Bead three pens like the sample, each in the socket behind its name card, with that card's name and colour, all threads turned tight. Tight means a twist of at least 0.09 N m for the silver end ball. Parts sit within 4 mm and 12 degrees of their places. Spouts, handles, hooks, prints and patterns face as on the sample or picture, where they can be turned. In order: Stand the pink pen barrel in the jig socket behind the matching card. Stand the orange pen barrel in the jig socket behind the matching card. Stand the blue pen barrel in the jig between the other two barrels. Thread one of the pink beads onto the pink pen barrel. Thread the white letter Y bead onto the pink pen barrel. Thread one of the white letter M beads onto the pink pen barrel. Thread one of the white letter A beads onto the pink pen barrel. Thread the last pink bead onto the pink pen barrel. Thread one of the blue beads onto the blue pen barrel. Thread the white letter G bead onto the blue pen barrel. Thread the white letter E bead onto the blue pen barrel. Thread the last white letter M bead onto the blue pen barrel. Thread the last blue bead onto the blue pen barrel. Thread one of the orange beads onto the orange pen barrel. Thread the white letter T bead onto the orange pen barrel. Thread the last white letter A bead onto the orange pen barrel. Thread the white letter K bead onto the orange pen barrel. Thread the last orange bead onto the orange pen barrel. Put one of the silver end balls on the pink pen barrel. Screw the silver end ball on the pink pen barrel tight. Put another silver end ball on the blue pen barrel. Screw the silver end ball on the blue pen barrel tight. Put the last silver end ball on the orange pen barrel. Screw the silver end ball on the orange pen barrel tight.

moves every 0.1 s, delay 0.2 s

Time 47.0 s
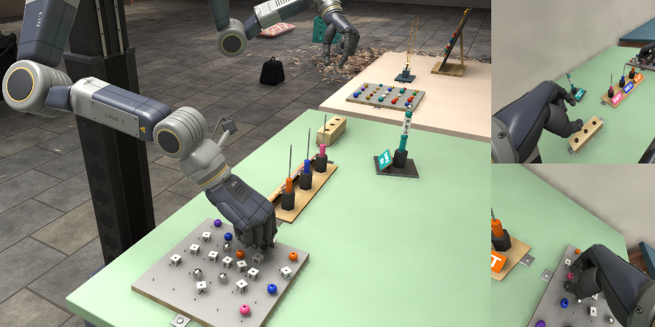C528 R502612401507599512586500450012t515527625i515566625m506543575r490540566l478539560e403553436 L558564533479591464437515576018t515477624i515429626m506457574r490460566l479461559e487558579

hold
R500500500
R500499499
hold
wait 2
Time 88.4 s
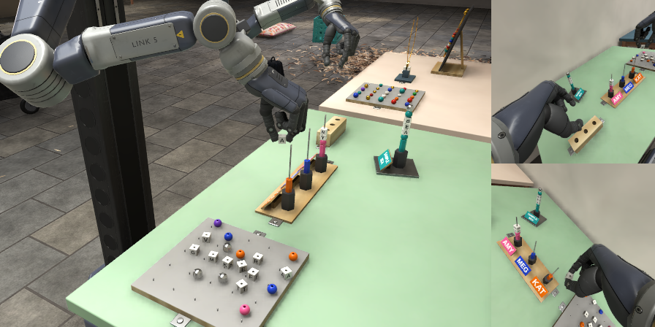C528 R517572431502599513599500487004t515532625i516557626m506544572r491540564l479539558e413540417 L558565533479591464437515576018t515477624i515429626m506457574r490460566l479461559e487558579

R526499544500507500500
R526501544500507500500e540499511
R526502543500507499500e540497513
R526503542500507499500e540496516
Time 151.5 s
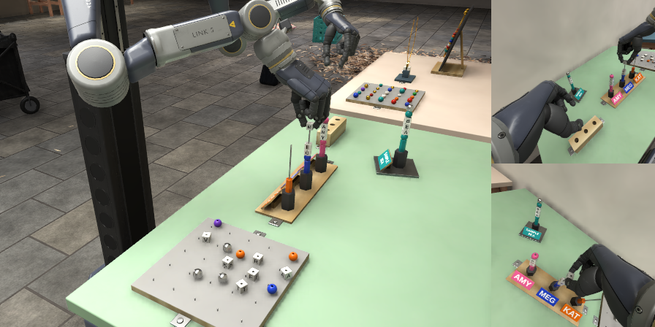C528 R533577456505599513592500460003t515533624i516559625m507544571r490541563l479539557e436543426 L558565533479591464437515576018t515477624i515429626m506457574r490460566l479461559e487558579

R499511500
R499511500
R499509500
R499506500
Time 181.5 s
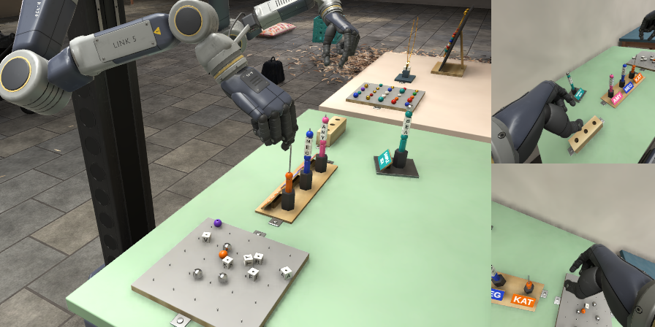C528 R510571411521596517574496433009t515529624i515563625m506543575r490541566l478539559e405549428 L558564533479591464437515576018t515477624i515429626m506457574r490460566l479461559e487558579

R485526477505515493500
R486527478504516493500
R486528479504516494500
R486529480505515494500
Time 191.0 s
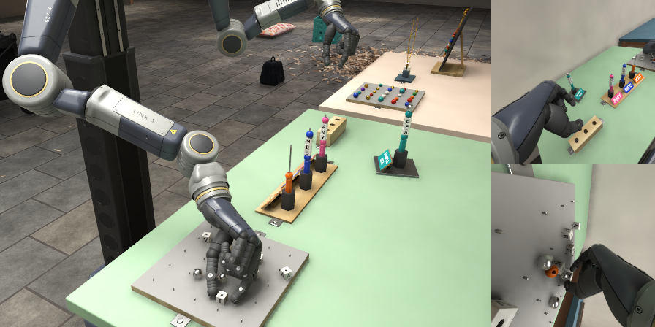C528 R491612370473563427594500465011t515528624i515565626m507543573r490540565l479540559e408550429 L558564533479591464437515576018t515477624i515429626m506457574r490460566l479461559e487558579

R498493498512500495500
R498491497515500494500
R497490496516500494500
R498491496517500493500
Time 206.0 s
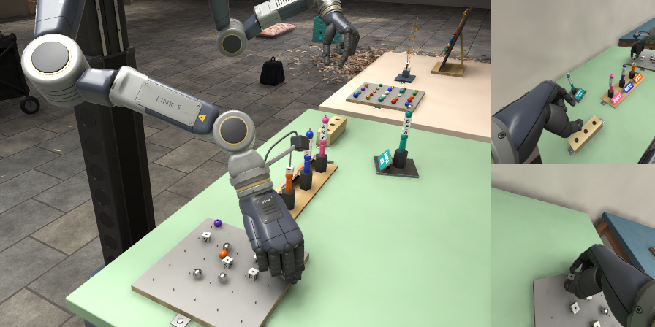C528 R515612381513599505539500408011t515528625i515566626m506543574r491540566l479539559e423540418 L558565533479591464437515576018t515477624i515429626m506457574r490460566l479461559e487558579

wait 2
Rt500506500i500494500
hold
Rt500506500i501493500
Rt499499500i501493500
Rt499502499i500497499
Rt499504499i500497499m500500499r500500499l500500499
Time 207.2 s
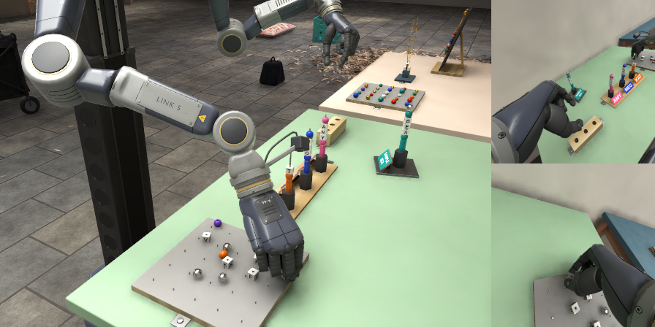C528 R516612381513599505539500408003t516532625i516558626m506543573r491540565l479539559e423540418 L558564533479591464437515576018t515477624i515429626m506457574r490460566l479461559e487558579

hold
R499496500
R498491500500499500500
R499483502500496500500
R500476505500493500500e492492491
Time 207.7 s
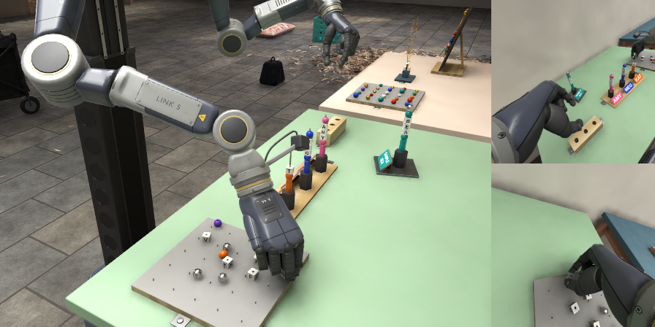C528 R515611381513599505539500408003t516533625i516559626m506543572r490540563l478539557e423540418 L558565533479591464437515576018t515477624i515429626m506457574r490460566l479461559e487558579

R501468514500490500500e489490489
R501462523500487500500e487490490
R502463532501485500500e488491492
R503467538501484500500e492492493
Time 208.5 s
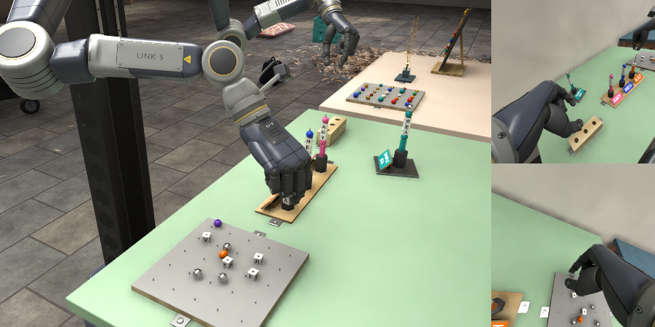C528 R517586402510599509569500428003t515533625i516559626m506543572r490540563l478539557e414534412 L558564533479591464437515576018t515477624i515429626m506457574r490460566l479461559e487558579

R504482546500485500500
R504484544500486500500e510493496
R503488535500489500500
R502491524500492500500
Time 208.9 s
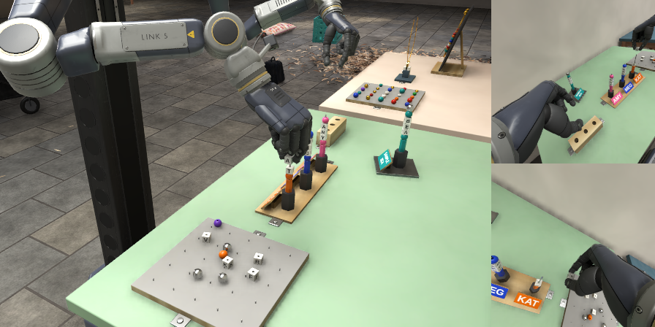C528 R519578423508599511583500445003t515533625i516559626m506543572r490540563l478539557e416533411 L558564533479591464437515576018t515477624i515429626m506457574r490460566l479461559e487558579

R500495514501495500500
R500497506
R499499502
hold
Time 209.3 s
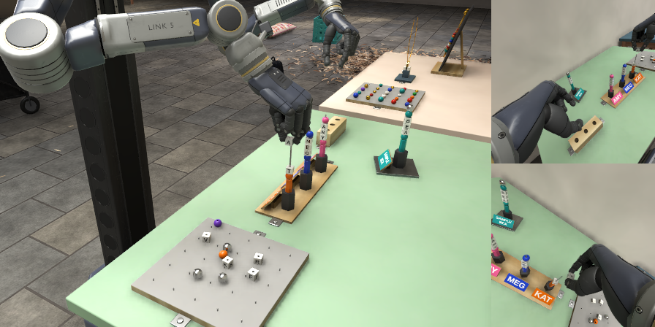C528 R520575432506599512589500454003t515533625i516559626m506543572r490540563l478539557e419531410 L558565533479591464437515576018t515477624i515429626m506457574r490460566l479461559e487558579

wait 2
R501500504500498500500
R502501508500496500500
R502502508500496500500
R501503506
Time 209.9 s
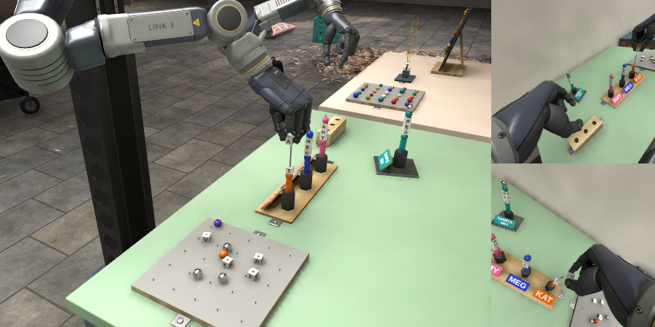C528 R520575433506599513589500455003t515533625i516559626m506543572r490540563l478539557e419531410 L558564533479591464437515576018t515477624i515429626m506457574r490460566l479461559e487558579

R500504503500499500500
R500505501
R499506500
R499508500
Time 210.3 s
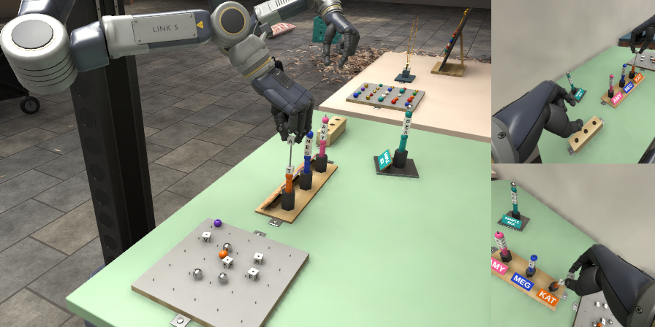C528 R521576435506599513591500458003t515533625i516559626m506543572r490540563l478539557e420531410 L558565533479591464437515576018t515477624i515429626m506457574r490460566l479461559e487558579

R499510500
R499512500
R499513500e499503501
R498513500
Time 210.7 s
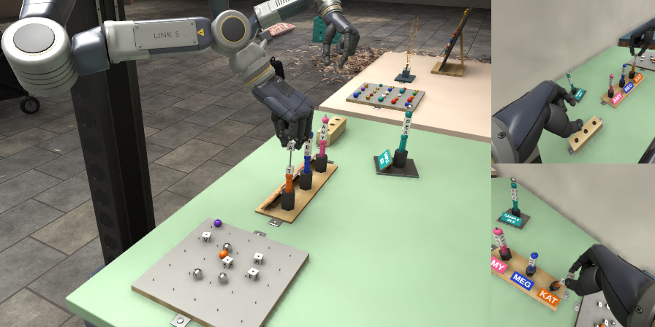C528 R521580435505599513591500458003t515533625i516559626m506543572r490540563l478539557e420534412 L558565533479591464437515576018t515477624i515429626m506457574r490460566l479461559e487558579

R499512500
R499512501
R499509501
R499506501
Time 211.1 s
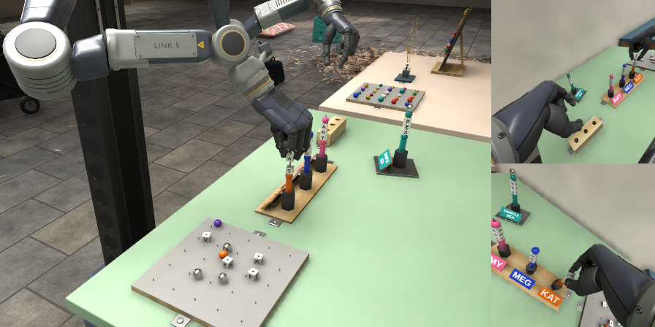C528 R521586435505599513591500458003t515533625i516559626m506543572r490540563l478539557e419535413 L558564533479591464436515576018t515477624i515429626m506457574r490460566l479461559e487558579

hold
R499500500
hold
hold
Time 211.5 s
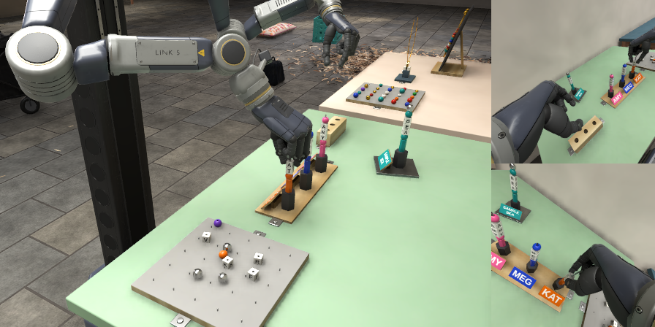C528 R521589435505599513591500458003t515533625i516559626m506543572r490540563l478539557e419536414 L558564533479591464437515576018t515477624i515429626m506457574r490460566l479461559e487558579

hold
Rt501502499i500498499m500500499
Rt500501500i500499500
Rt500499500i500501500m500500501
Rt500498500i500502500m500500501
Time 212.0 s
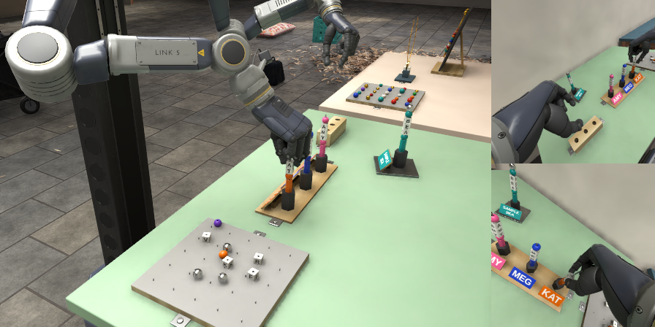C528 R521589435506599513591500458003t515533625i516559626m506543572r490540563l478539557e419536414 L558565533479591464437515576018t515477624i515429626m506457574r490460566l479461559e487558579

Rt500497500i500504500
Rt500496500i499505500
Ri499506500r500500501l500500501
Rm500500501r500500502l500500502
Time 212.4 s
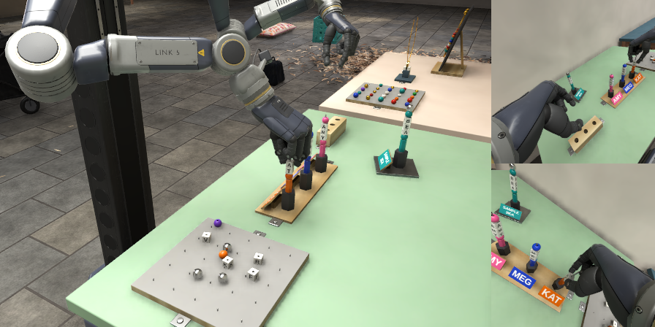C528 R521589435506599513591500458006t515531625i516561626m506544573r490540563l478539557e419536414 L558565533479591464437515576018t515477624i515429626m506457574r490460566l479461559e487558579

Ri500502499
Rl501500501
Rr500500501
hold
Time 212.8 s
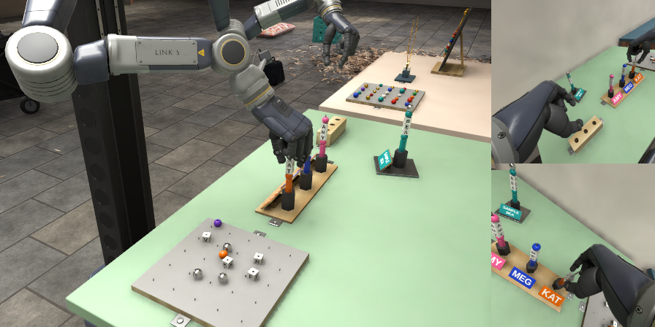C528 R521589435506599513591500458012t515528625i515565625m506544574r490540565l478539559e419536414 L558565533479591464437515576018t515477624i515429626m506457574r490460566l479461559e487558579

R499498500
R499492500
R499485500500501500500
R498479499500506500500
R496475497500512500500e504497499
R492478491500516500500e501499499
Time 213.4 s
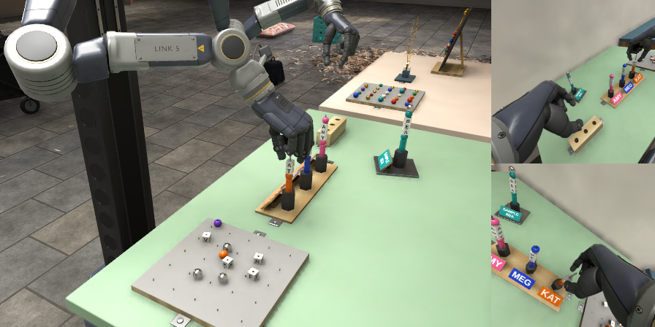C528 R521586435506599513591500458012t515528625i515565625m506544574r490540566l479539559e419535413 L558565533479591464437515576018t515477624i515429626m506457574r490460566l479461559e487558579

R489483485500518500500e498502501
R486490481500519500500e495504503
R485496479500518500500e493505504
R484501479500518500500e493506505
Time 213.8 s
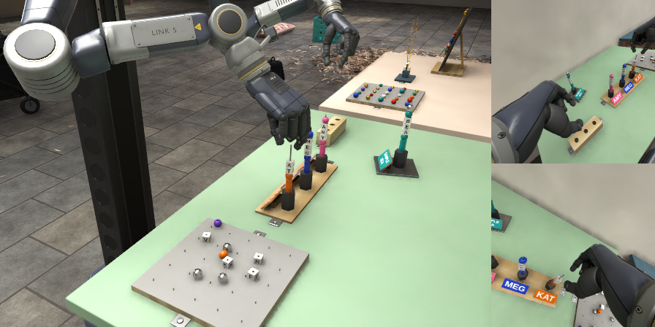C528 R518577431508599511579500439012t515528625i515565625m506544574r490540566l479539559e419535413 L558565533479591464436515576018t515477624i515429626m506457574r490460566l479461559e487558579

R484503479499518500500e494507505
R485505479499518500500e495507506
R485507479500519500500e496507506
R485507479500519500500
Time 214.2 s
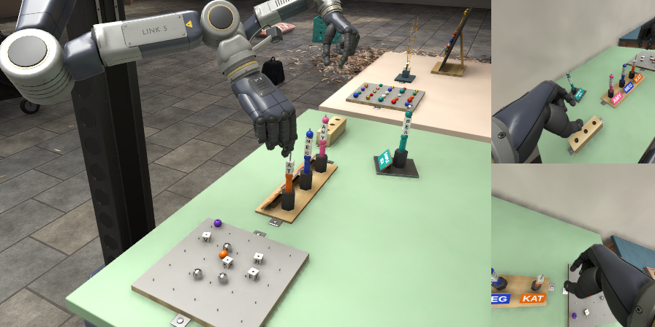C528 R512576422512599508559500420012t515528625i515565625m506544574r490540566l479539559e416538415 L558565533479591464436515576018t515477624i515429626m506457574r490460566l479461559e487558579

R485508480500518500500
R486509480500518500500
R486511481500518501500
R486511481500518501500
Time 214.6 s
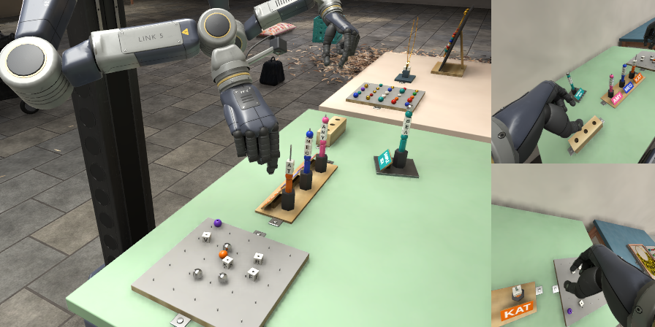C528 R506579412514599505535500406012t515528625i515565625m506544574r490540566l479539559e413541418 L558565533479591464437515576018t515477624i515429626m506457574r490460566l479461559e487558580

R486512481500518500500e502503504
R487512481499518500500
R487513482499518500500
R487514483500518500500
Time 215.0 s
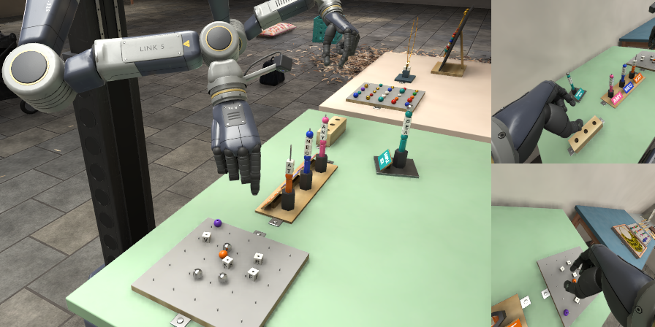C528 R501585403514599502508501400012t515528625i515565625m506544574r490540566l479539559e413544421 L558564533479591464437515576018t515477624i515429626m506457574r490460566l479461559e487558580

R487515483500519500500
R489516484500519500500
R489518485500518500500e510501502
R490519487499518500500e511500501
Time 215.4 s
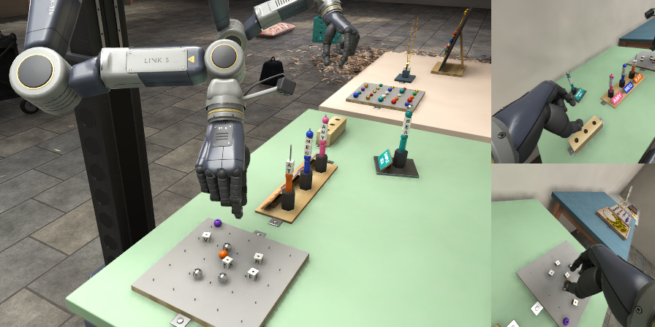C528 R496591395514599497480500402012t515528625i515565625m506544574r490540566l479539559e415546423 L558564533479591464437515576018t515477624i515429626m506457574r490460566l479461559e487558579

R492520488499518500500
R494521492500516500500
R496519496500513500500
R498513499500508500500
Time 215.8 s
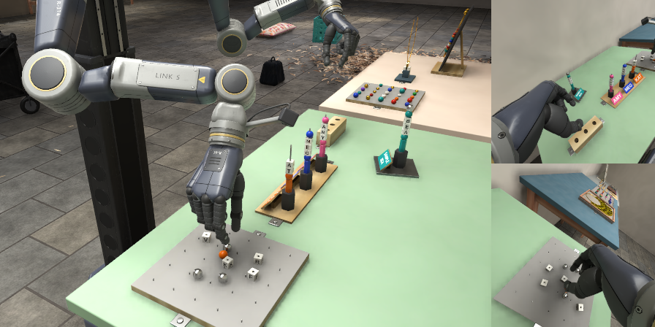C528 R492600389512599493454500411012t515528625i515565625m506544574r490540566l479539559e420547425 L558564533479591464437515576018t515477624i515429626m506457574r490460566l479461559e487558579

R499506500
hold
R499500500
hold
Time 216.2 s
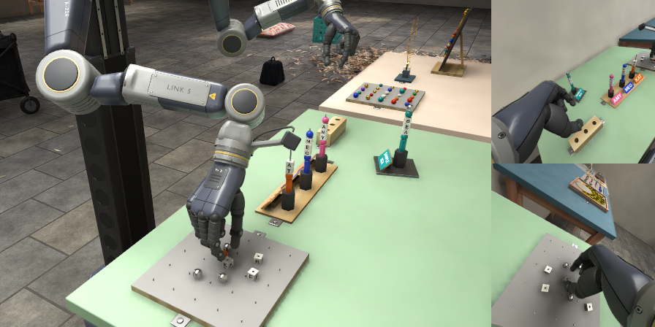C528 R491606388511599492443500418012t515528625i515565625m506544574r490540566l479539559e423547426 L558565533479591464437515576018t515477624i515429626m506457574r490460566l479461559e487558579

hold
hold
R499504501500499500500
R498508501500497500500
R498511501
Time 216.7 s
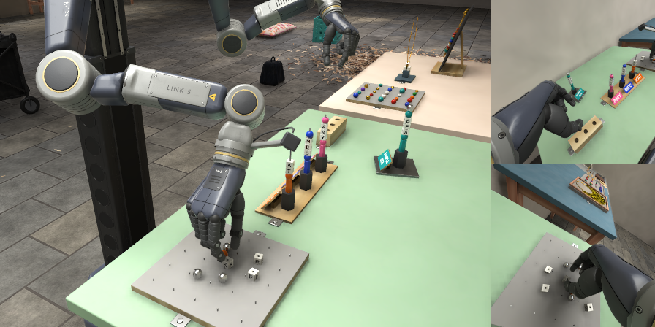C528 R491606388511599492443500418012t515528625i515565625m506544574r490540566l479539559e423547426 L558565533479591464437515576018t515477624i515429626m506457574r490460566l479461559e487558579

R499510501
R499508501500499500500
R499505500
hold
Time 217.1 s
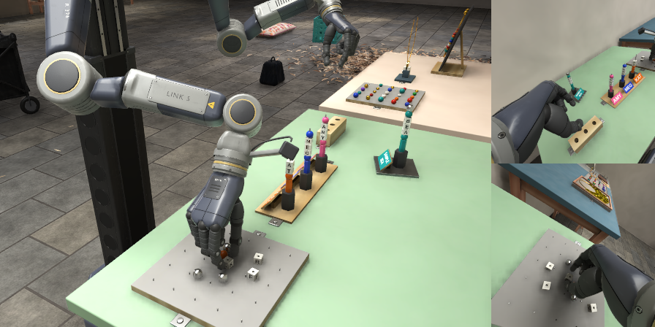C528 R491611388511599492445500416012t515528625i515565625m506544574r490540566l479539559e423548427 L558564533479591464437515576018t515477624i515429626m506457574r490460566l479461559e487558579

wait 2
Rt500507499i500497500
hold
Rt500506500i500496501
Rt500499500i500496500
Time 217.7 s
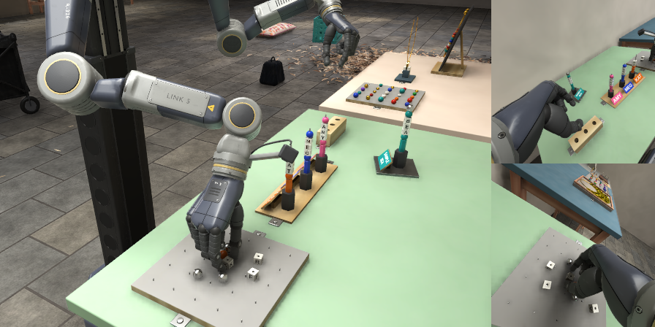C528 R491612388511599493446500416010t515529625i515565625m506544574r490540566l479539559e423548428 L558564533479591464437515576018t515477624i515429626m506457574r490460566l479461559e487558579

Ri500495500
Ri501494500
Ri501495500
Rt500502500i500498500
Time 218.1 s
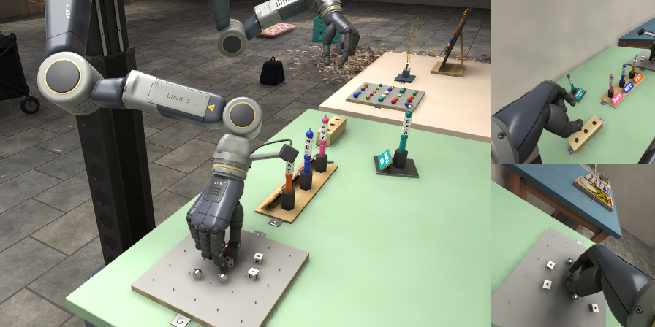C528 R491612388511599493446500416005t515532625i516560626m506544574r490540566l479539559e423548428 L558565533479591464437515576018t515477624i515429626m506457574r490460566l479461559e487558579

Rt501504499i500499499m500500499r500500499l500500499
Rt500505499i500498499r500500498
Rm500500498
Ri500497499l500501499
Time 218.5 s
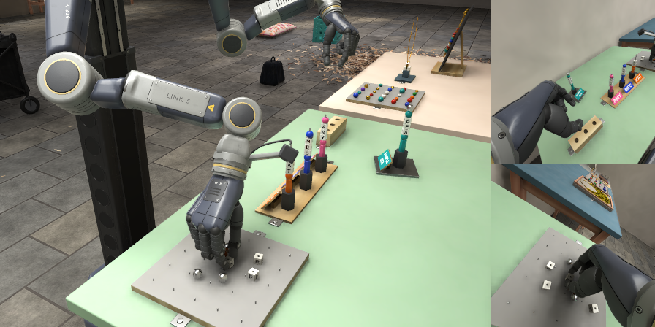C528 R491612388511599492446500416005t515531625i516557626m506544574r490540566l479539559e423548428 L558564533479591464437515576018t515477624i515429626m506457574r490460566l479461559e487558579

hold
hold
R499496501
R499491501500499500500
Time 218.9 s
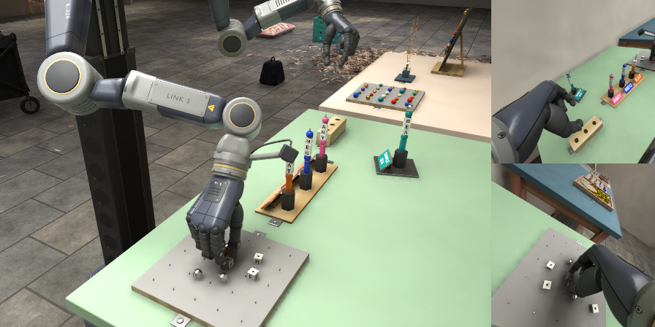C528 R491612388511599493446500416004t515532624i516558626m506544572r490540564l478540558e423548428 L558565533479591464437515576018t515477624i515429626m506457574r490460566l479461559e487558579

R499483500500494499500e492497494
R499476500500488499500
R500472502500484500500
R502470505500482500500
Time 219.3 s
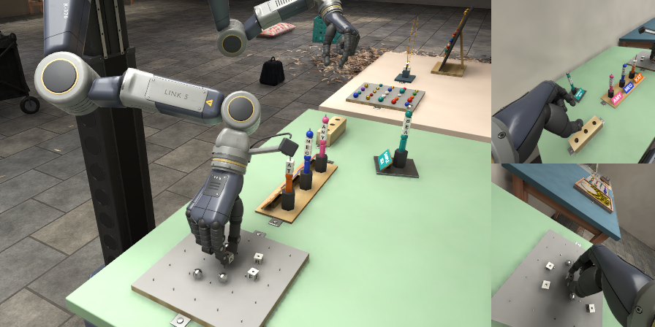C528 R491608388512599493449500414004t515532624i516558626m506544572r490540564l478540558e421548427 L558565533479591464437515576018t515477624i515429626m506457574r490460566l479461559e487558579

R504470507500481500500
R506472510500481500500e488493492
R508474513500481500500e491492490
R509475515500481500500
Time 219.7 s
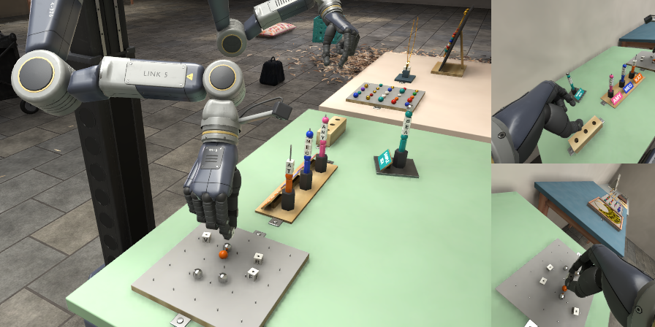C528 R492595390514599496473500404004t515532624i516558626m506544572r490540564l478540558e414547425 L558564533479591464437515576018t515477624i515429626m506457574r490460566l479461559e487558579

R510476517500481500500
R511477518500481500500
R512479519500481500500
R513479519500481500500e501490490
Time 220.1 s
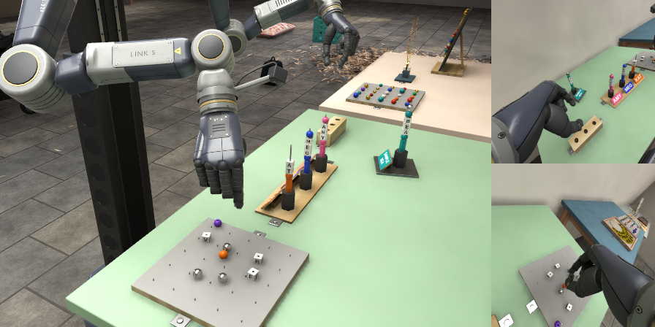C528 R497583397514599501505500400004t515532624i516558626m506544572r490540564l478540558e410543420 L558564533479591464437515576018t515477624i515429626m506457574r490460566l479461559e487558580

R513480520500482500500e502489489
R513481520500482499500t501504499m500500499r500501499e503490490
R514483521501481499500e504491491
R514484522501481500500e506490491
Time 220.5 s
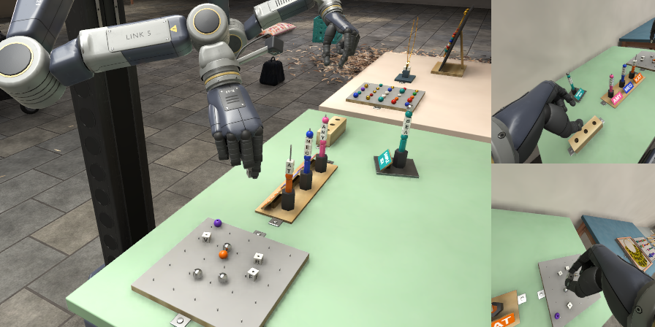C528 R503574406513599504533500406004t515532624i516558626m506544572r490540564l478540558e410539416 L558564533479591464437515576018t515477624i515429626m506457574r490460566l479461559e487558579

R514484522500481500500e508490491
R515485523500481500500e509490491
R515486523500481500500e511490492
R516488524500481500500e512490493
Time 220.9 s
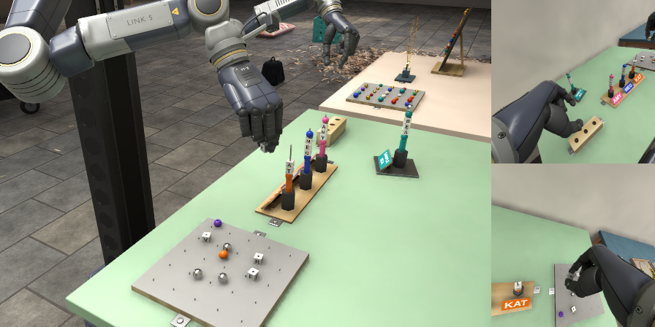C528 R508568414511599507556500417004t515532624i516558626m506544571r490541563l478540558e412536413 L558564533479591464437515576018t515477624i515429626m506457574r490460566l479461559e487558579

R516492525500482499500e512492494
R516497524501482499500
R513508521501481500500
R510516515500481500500
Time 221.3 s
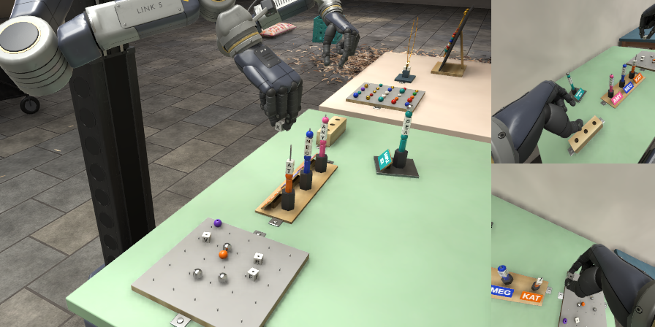C528 R515564425509599510577500436004t515532624i516558626m506544571r490541563l478540558e418532410 L558565533479591464437515576018t515477624i515429626m506457574r490460566l479461559e487558579

R505522509500483499500
R501522503500486499500
R499515500500491499500e495499499
R499507500500495500500
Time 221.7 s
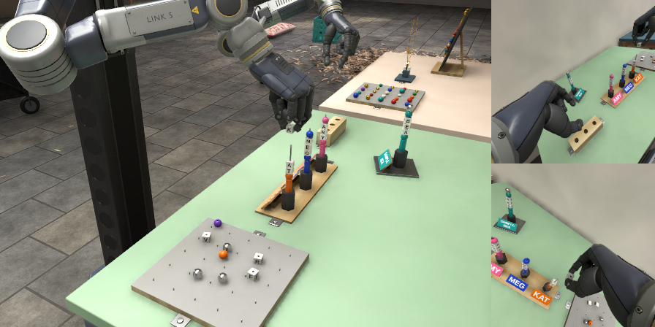C528 R520570432505599512591500459004t515532624i516558626m506544571r490541563l478540558e419532410 L558565533479591464437515576018t515477624i515429626m506457574r490460566l479461559e487558579

hold
R499500501
hold
hold
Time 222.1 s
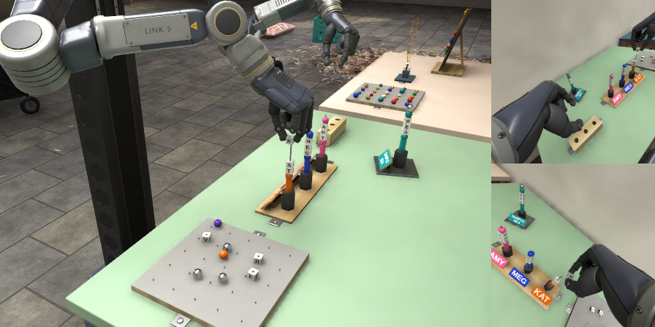C528 R520574432504599513595500468004t515532624i516558626m506544571r490541563l478540558e417531410 L558564533479591464437515576018t515477624i515429626m506457574r490460566l479461559e487558579

hold
R500501504500502500500
R502502508500503500500
R502502509
R501503506500502500500
